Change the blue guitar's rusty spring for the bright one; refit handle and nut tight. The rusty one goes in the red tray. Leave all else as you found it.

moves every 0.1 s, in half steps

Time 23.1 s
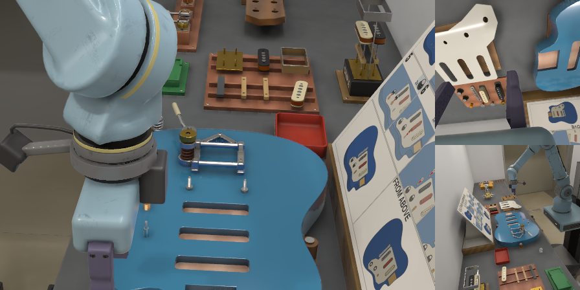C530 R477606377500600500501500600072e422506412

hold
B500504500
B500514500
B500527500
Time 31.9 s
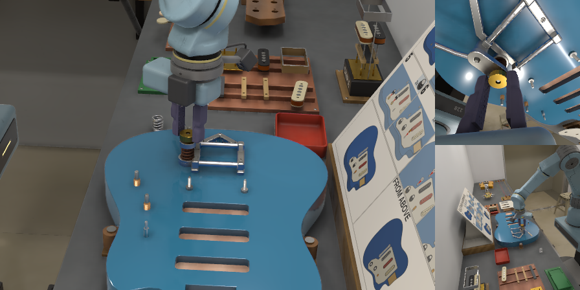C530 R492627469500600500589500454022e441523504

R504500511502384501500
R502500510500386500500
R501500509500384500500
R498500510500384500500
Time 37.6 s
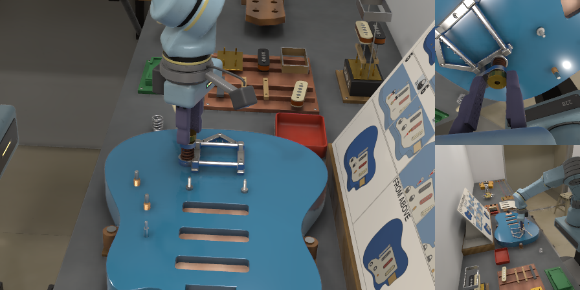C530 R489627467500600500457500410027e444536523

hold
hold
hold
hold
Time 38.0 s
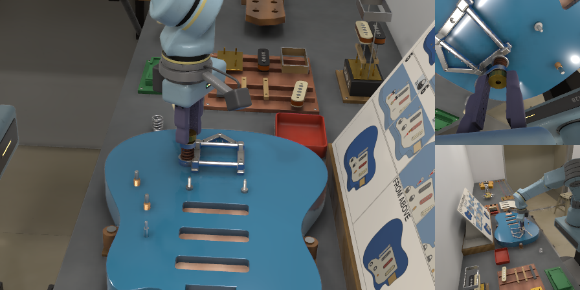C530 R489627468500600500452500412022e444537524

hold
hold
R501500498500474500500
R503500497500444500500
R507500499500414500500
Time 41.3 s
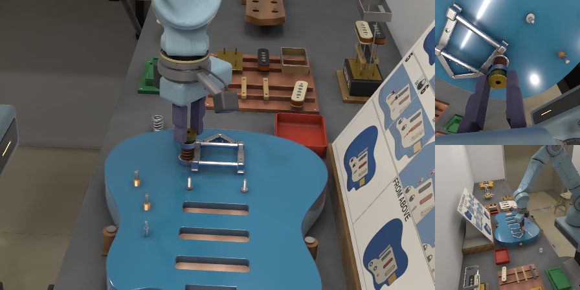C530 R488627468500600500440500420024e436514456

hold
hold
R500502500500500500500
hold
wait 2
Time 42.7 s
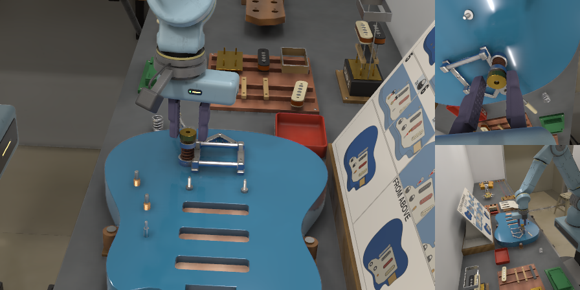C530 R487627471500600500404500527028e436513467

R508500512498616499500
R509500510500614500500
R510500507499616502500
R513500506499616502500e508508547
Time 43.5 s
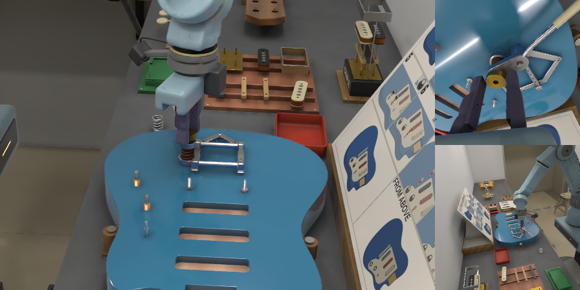C530 R491626473500600500545500589028e438515485

R510500491499614502500
R507500490499616502500
R506500487500616500500
R504500486500616500500
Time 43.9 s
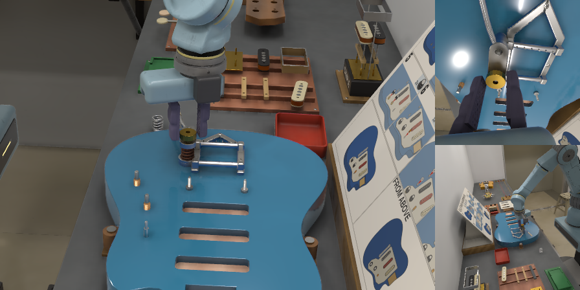C530 R493626471500600500597500522028e440518494

R499502487500616500500
R497502488498614499500e508524551
R492500488498614499500e507526555
R491500490500614500500
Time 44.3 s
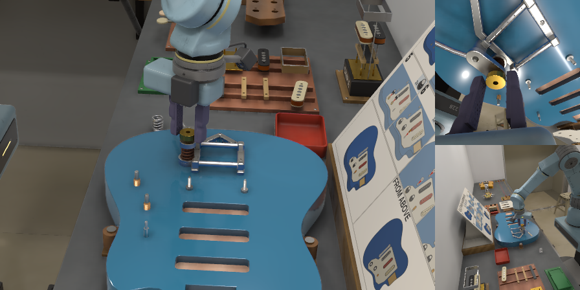C530 R493627468500600500579500439028e442523504

R489500491500616500500
R487500494500616500500
R486500498500614500500
R487500499500612500500
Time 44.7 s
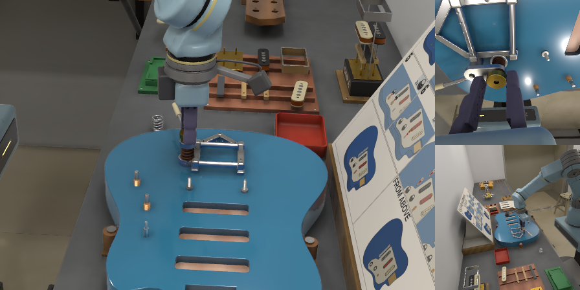C530 R490626467500600500503500400028e443531516

R491502505498590499500
R493502506498564499485
R497500503500536500500
hold
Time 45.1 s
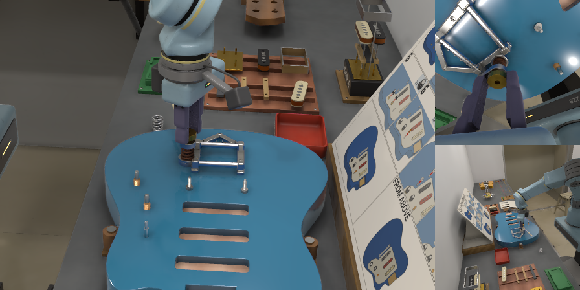C530 R488627467500600500453500412024e444537524

hold
R500500500
hold
hold
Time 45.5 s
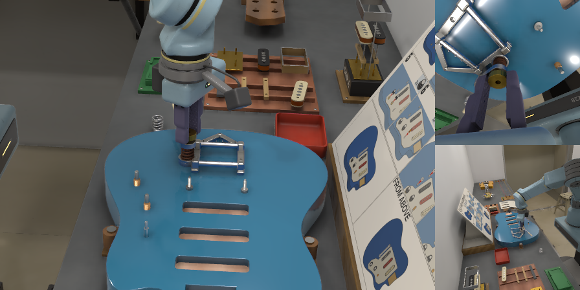C530 R489627468500600500453500412022e444537524

hold
R503500499500474500500
R505500498500446500500
R507500499500418500500
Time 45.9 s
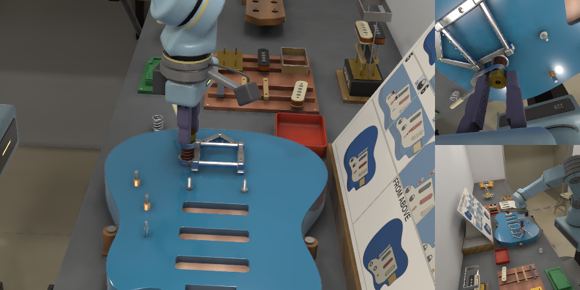C530 R489626467500600500479500402022e443535521

R509500499500396500500
R510500502502386501500
R511500505501384503500
R510500507502384501500
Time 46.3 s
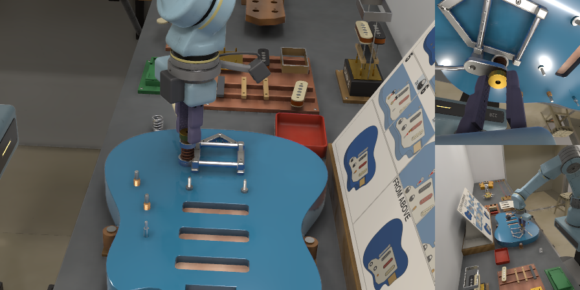C530 R492626468500600500561500421022e442526509

R508500508502384501500
R507500509502386501500
R504500511502386501500
R502500512502384501500
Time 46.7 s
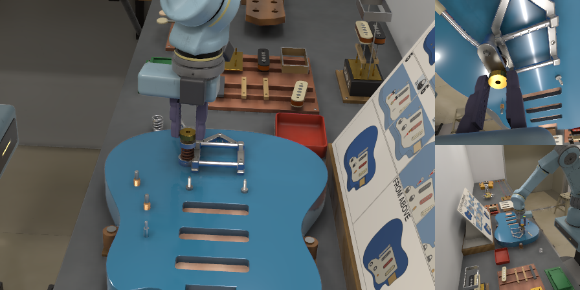C530 R493626470500600500600500496022e440520498

R500500511500384500500
R498500510500386500500
R496500509500384500500
R495500507502384501500
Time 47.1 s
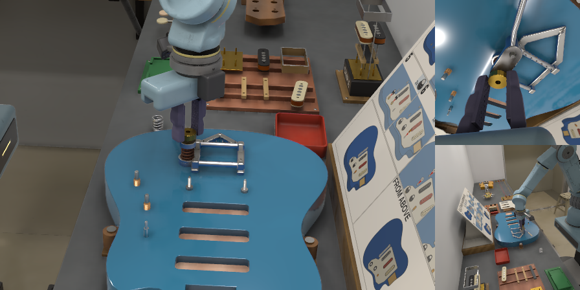C530 R492626472500600500567500574022e439516488

R493500506502384501500
R492500503500384500500
R491500501501386498500
R490500498501384498500e493492466
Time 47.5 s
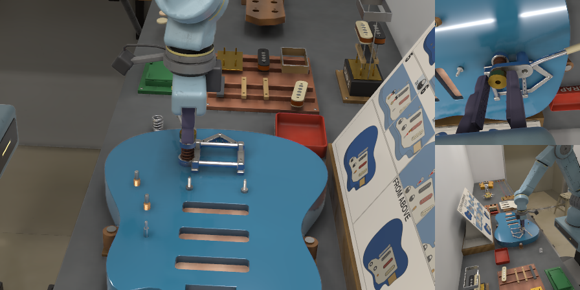C530 R489626473500600500486500599022e437514479

R491500496501384498500e494494469
R492500494502382501500
R494500493502384501500
R496500489503384499500
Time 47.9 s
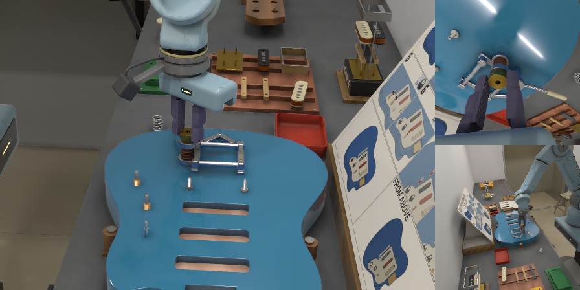C530 R487626471500600500414500551022e436513472

R498500490503384499500
R500500489500386500500
R503500488500384500500
R505500489503384499500
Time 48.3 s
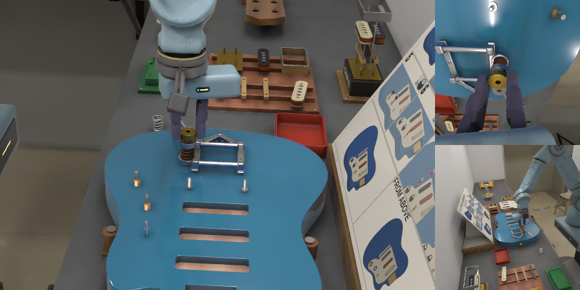C530 R487626469500600500406500466022e436513463

R507500490503388499500
R506500492500410500500
R504500495500434500510
R503500497500464500506
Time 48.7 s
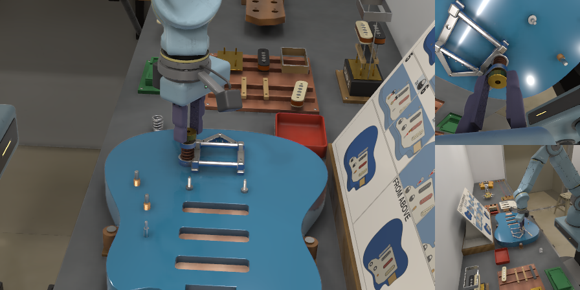C530 R488626468500600500443500418027e436514455

hold
hold
hold
hold
R496502500502526501500
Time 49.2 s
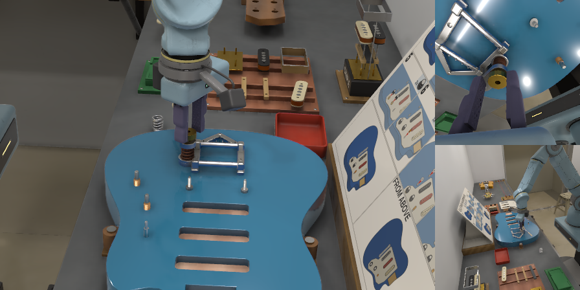C530 R488626467500600500442500419029e437514455

R493502501500554500500
R493500506500582500500
R493500510500604500500
R494500513500614500500e496494549
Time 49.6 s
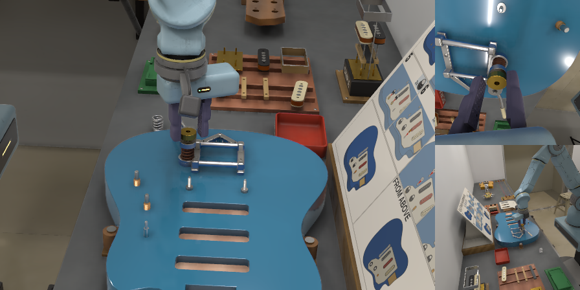C530 R487627469500600501404500473029e436513460

R498500514497616501500
R501500513497614501500
R503500512500616500500
R506500511500616500500
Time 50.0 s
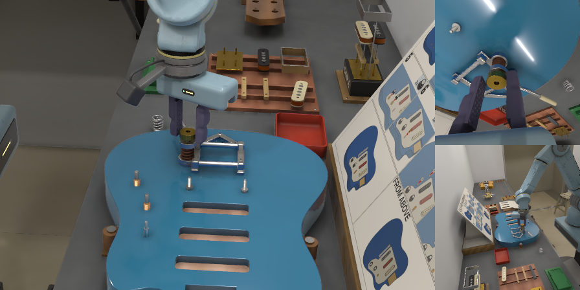C530 R487626472500600501417500557029e436512470

R509500510497616501500
R512500507497616501500
R513500506500616500500
R514500502500616500500
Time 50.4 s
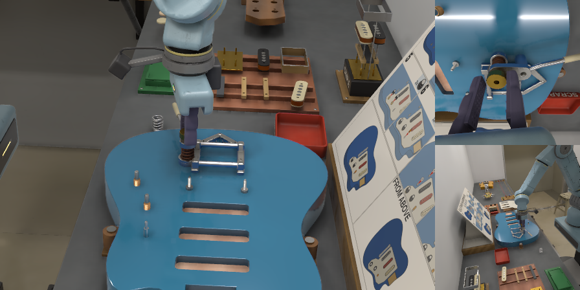C530 R490626473500600500491500600029e437514478

R513502499499614502500
R514500497498616499500
R511500494498616499500
R508500492500614500500
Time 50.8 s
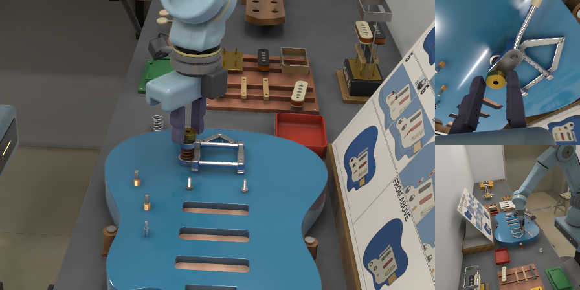C530 R492626472500600500572500570029e439516487

R509500489500614500500e511516544
R506500487500614500500e510520548
R503502488500614500500e510520543
R499502487500616500500
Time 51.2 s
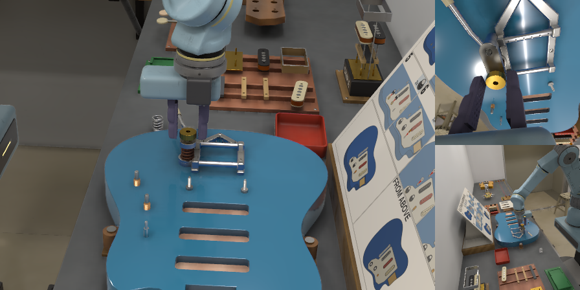C530 R493626470500600500599500490029e440520497

R497500486500614500500
R492500488500616500500
R490500489500616500500
R488500493499614502500
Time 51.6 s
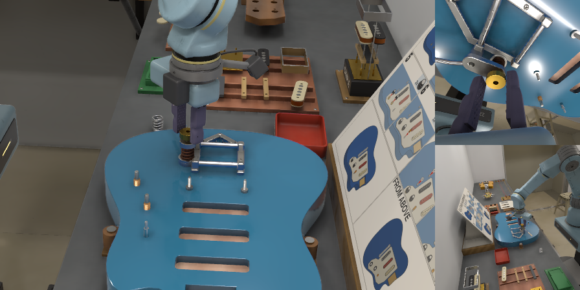C530 R492626467500600500555500417029e442524507

R487500494499616502500
R488502497498616499500
R487500499498610499500
R489500504500592500500
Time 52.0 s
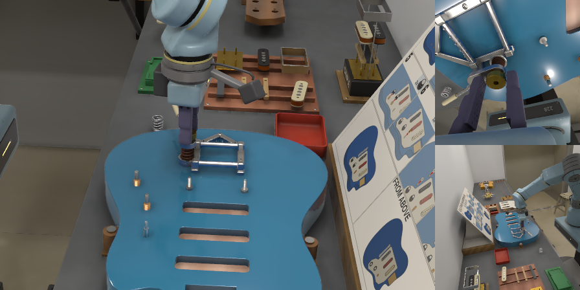C530 R489626467500600500474500403029e443533519

R495500507500566500485
R497502503500536500500
hold
R500500500
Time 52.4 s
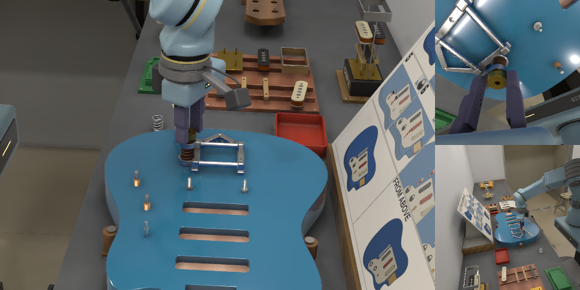C530 R488627467500600500452500412029e444537524

hold
hold
R500500500
hold
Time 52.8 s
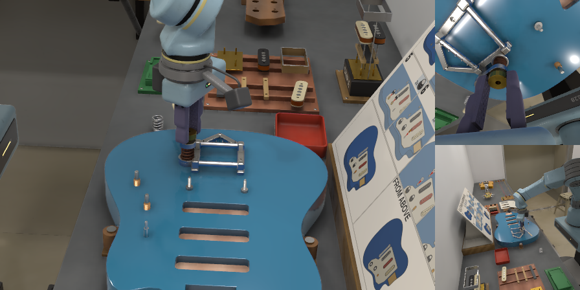C530 R489626468500600500453500412022e444537524

hold
hold
R503498499500474500500
R505498498500446500500
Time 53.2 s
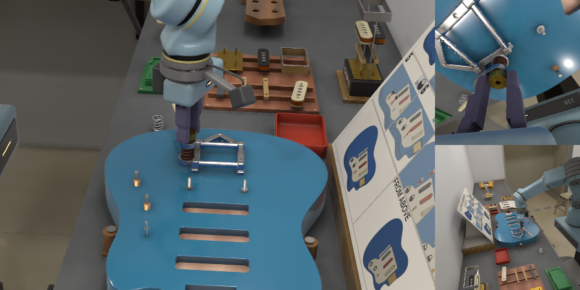C530 R489626467500600500465500406022e443536523

R507496499500416500500
R509496499500396500500
R510494502502386501500
R509494504502386501500
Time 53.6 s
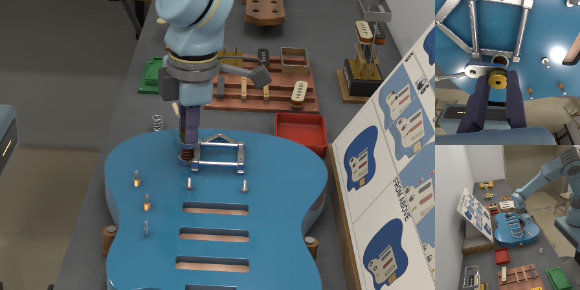C530 R491626468500600500542500409022e442528512

R508494506502384501500
R508494508502386501500
R507494509502384501500
R504494511502384501500
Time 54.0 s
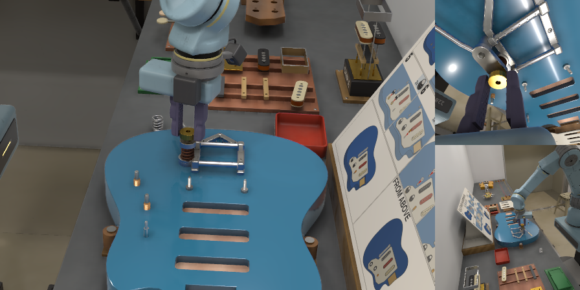C530 R492626469500600500597500474022e440521500

R502494510502384501500
R500494511502384501500
R498494510502384501500
R496494509500386500500
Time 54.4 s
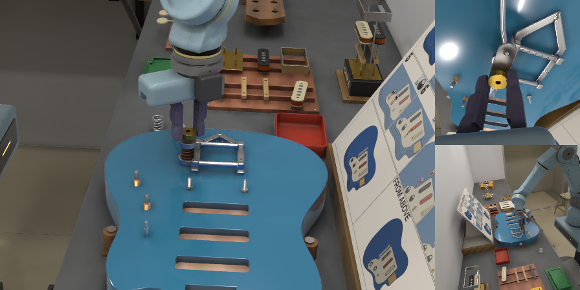C530 R492626472500600500581500558022e439517490

R495494507500386500500
R493494506500386500500
R492494503500386500500e489488469
R491494501500384500500
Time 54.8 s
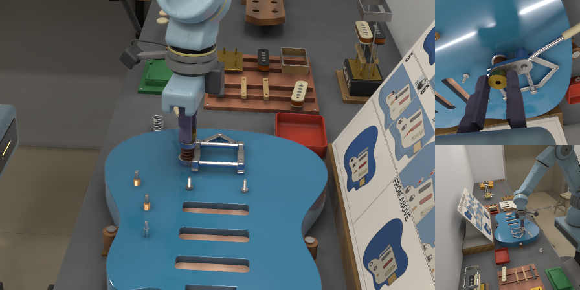C530 R490626473500600500508500600022e438514482

R492494499501384498500
R491494496501384498500
R492494494501386498500
R492494492500384500500
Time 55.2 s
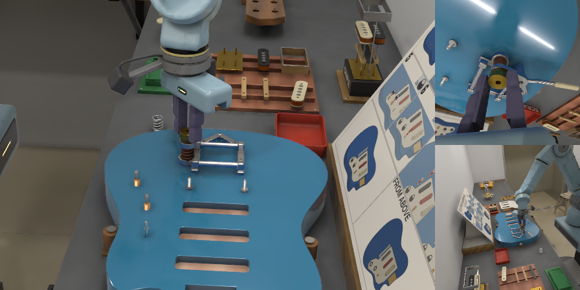C530 R488626472500600500427500569022e436513473

R495494491500384500500
R498494490503386499500
R500494489503386499500
R501494487501384498500e495500467
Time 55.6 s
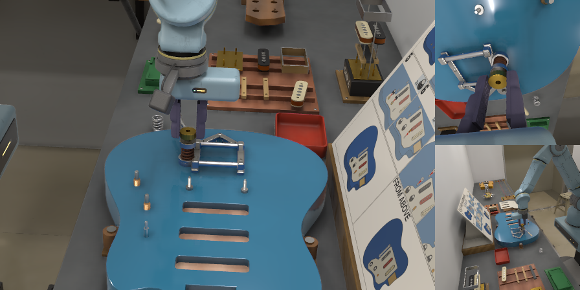C530 R487626470500600500401500488022e436513464

R503494488501384498500
R505494489501390498500
R506494492500410500500
R504494495500434500500
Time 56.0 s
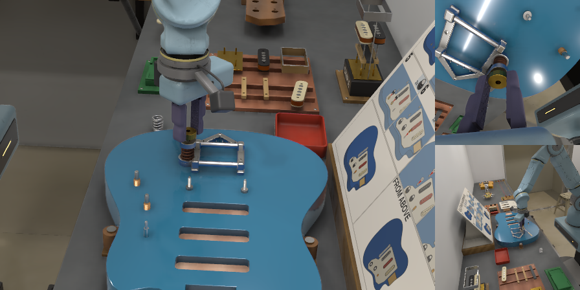C530 R488626468500600499436499423022e436514457

R503494497503464499500
hold
R500494500500500500500
hold
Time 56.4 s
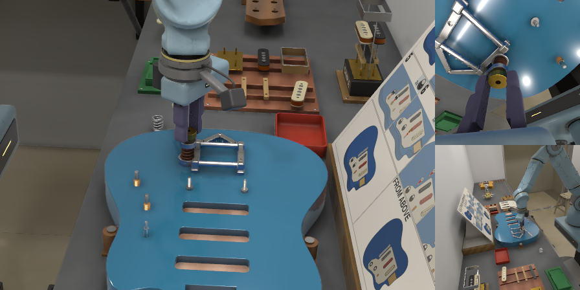C530 R488626468500600500445500417022e436514455

hold
R501498498
R501500498500502500510
R500500500500502500506
hold
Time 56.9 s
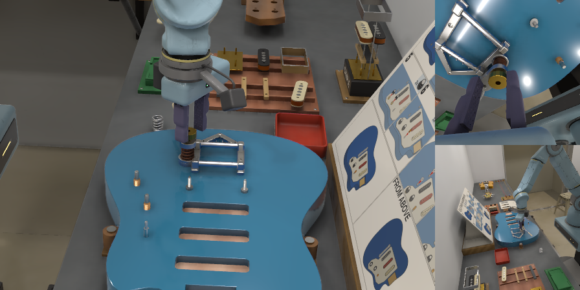C530 R489626467500600500444500417030e436514455

R497502501
R497502501500504500500
R496502500500524500500
R493500501500550500500
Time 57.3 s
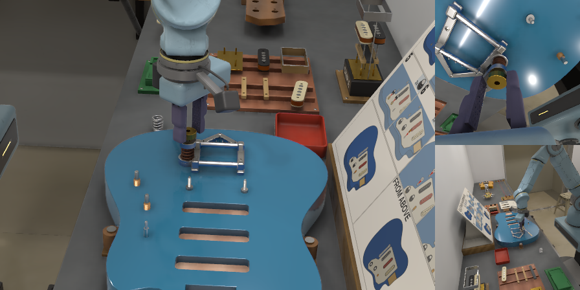C530 R488626467500600500434500425028e436514456

R493500506500580500500
R494500508500602500500
R495500511499612502500
R496500514499616502500
